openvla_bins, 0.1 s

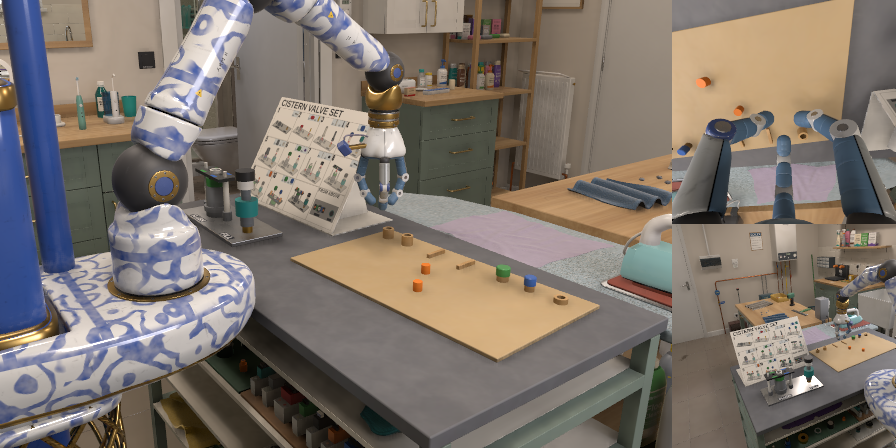R 92 -49 1292, 0 94 33, -1 -33 94, 27, tips 0 -22 147, 19 11 147, -19 11 147. Base. Camera 503, 0 -95 -32

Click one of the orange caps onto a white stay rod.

144 139 118 128 124 126 50 128 128 128 128 128 128 128 128 128 128 128 128
